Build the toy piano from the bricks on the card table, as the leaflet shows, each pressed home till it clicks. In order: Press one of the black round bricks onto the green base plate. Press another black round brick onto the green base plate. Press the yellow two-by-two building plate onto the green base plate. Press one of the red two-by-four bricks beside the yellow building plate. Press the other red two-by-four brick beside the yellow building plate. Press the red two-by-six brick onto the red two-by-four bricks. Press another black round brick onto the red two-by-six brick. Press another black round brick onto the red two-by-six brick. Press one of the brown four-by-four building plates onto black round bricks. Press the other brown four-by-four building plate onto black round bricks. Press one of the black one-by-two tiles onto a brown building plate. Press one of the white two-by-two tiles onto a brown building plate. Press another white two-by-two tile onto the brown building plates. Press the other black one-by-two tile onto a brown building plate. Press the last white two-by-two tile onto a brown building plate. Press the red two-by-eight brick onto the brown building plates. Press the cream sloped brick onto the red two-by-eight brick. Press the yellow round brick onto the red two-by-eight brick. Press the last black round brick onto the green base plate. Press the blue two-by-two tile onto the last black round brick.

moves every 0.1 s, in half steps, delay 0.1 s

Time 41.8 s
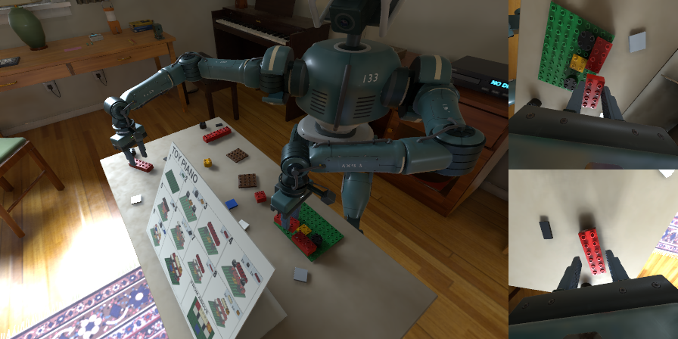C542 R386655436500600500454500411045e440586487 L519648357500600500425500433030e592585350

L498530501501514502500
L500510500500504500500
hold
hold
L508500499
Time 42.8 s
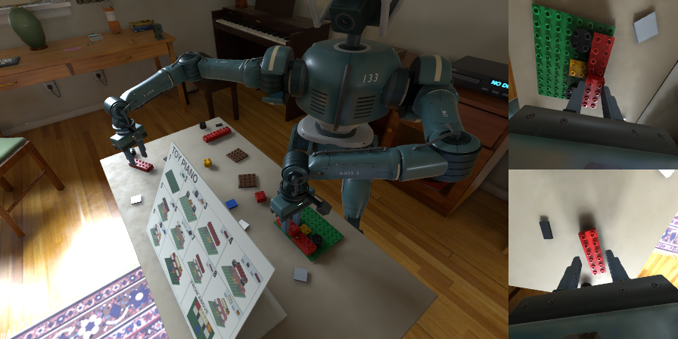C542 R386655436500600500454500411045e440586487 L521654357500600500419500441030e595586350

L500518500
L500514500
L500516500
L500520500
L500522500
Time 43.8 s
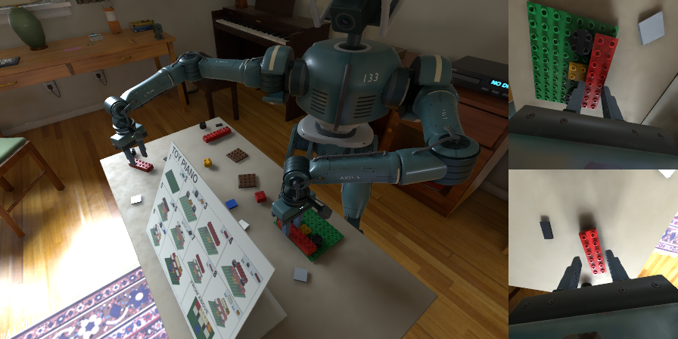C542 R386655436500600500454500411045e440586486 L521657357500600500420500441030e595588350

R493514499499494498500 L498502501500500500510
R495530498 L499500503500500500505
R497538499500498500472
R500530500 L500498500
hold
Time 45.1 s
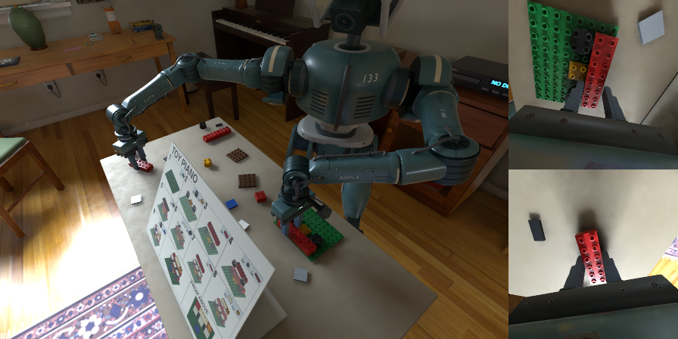C542 R385659435500600500457500410031e439586486 L521655357500600500420500441035e595587350

R563452453 L519468516499500498510
R583460438 L534470530e523476493
R595468430 L539472538500500500500e533474491
R597476426 L538478536
R591482431 L530486527
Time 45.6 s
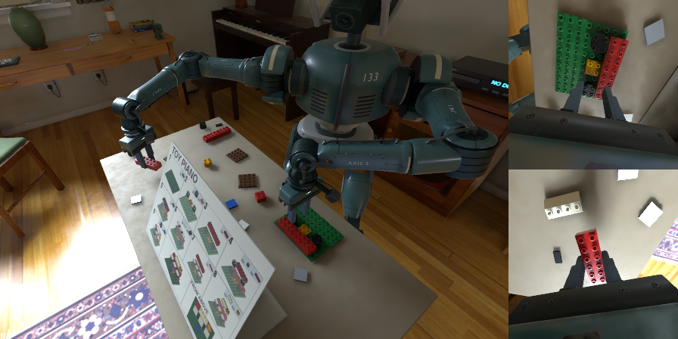C542 R405649421499600500457500410031e440586487 L528647364500600500420500441040e601581348

R573486445 L515492516
R552490462
R526496479
R510498492
R502500499
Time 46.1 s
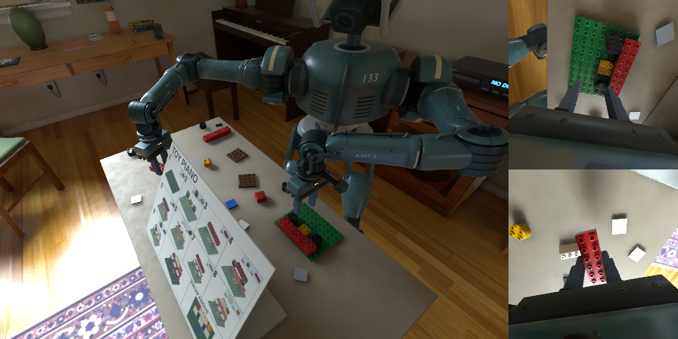C542 R419646411500600500457500410031e438586483 L531646366500600500420500441045e603581347

hold
B499500499
B497501491
B494503477
B490506460
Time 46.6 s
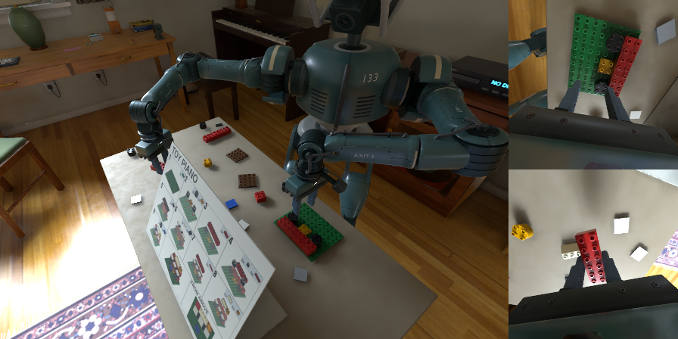C542 R418646416500600500455500411031e440586488 L529646368500600500418500443045e600581347

B486508446
B484509435
B483510430
B483510429
L502500499 B483510432
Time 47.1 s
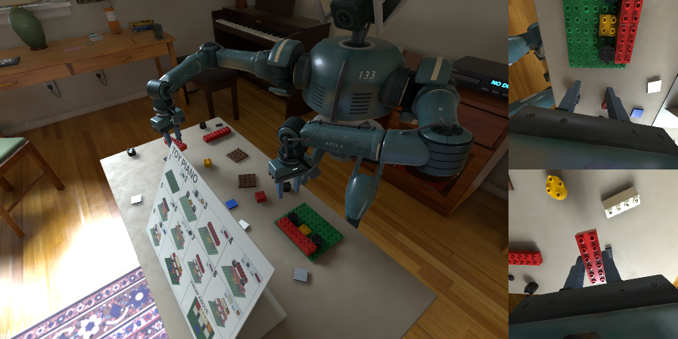C542 R421646457500600500435500424031e459586523 L519646386500600500407500463045e583581349

B485508441
B489507454
B493504469
B497502486
hold
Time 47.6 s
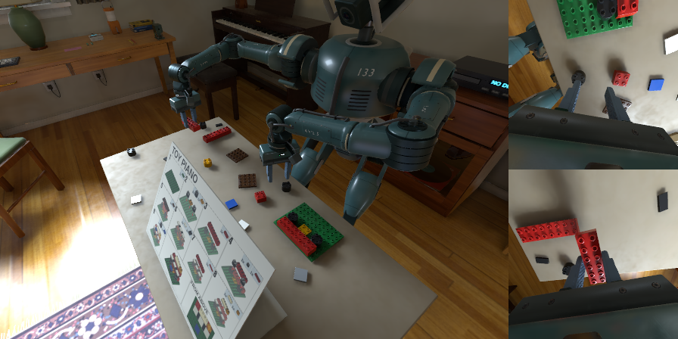C542 R428646483500600499425500434031e475586542 L514646398500600500403500477045e572581352

hold
hold
hold
hold
hold
R511500485 L519500503
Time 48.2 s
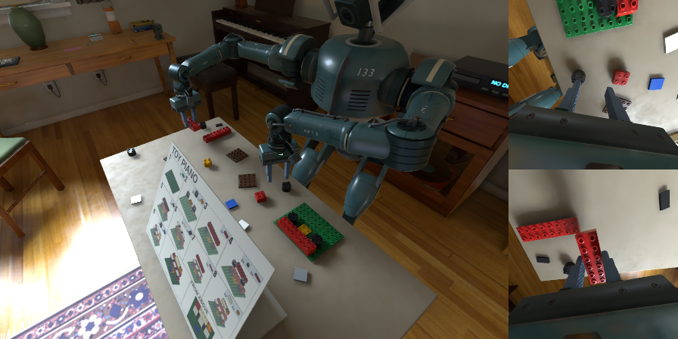C542 R428646483500600500425500434031e475586542 L514646398500600500403500477045e572581352

R527500465 L541500505
R544500439 L568500509
R557502421502502499500 L589500512
R568502408 L601500515
R573502402500502500500 L600500513
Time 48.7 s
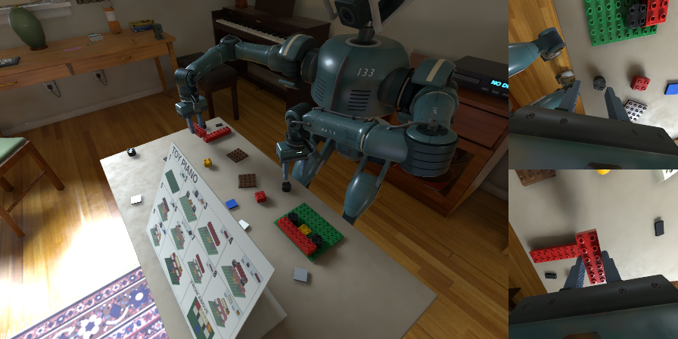C542 R440647467500600501424500435031e470587535 L532646401499600500403499477045e582580346

R575502398 L584500511
R575502398500502500500 L559500508e531492485
R574502399500502500500e459506415 L530500505
R575500398e463506407 L512500502
R575500398497502499500e469506401
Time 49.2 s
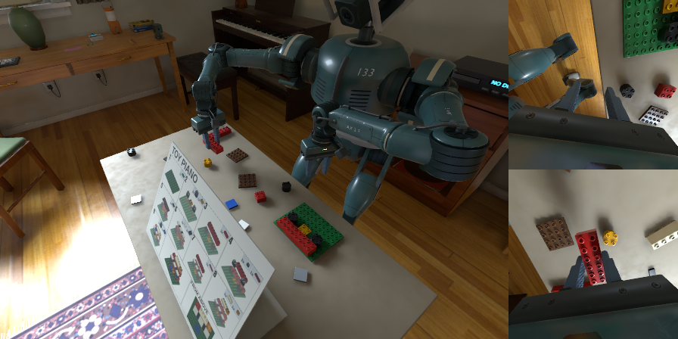C542 R460647440500600501423500436031e460589515 L545646403500600500403499477045e589579343

R575502398e474508394
R574502399500502500500e481506385
R574502399500502500500
R577502398
R575500398498502501500
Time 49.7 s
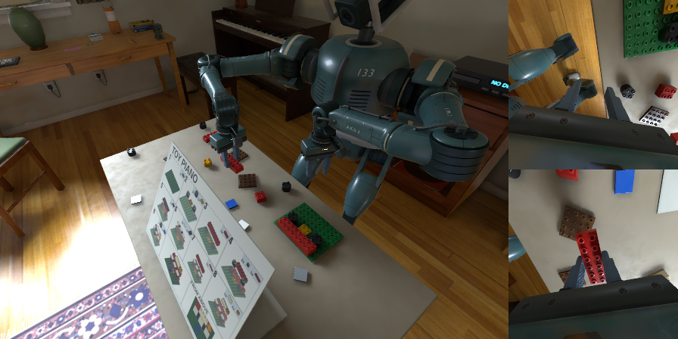C542 R480647414500600501422500437031e456591485 L545646403500600500403500477045e589579343

R574500399498502501500
R574502399
R575502398499502498500
R575502398
R575500398498502501500
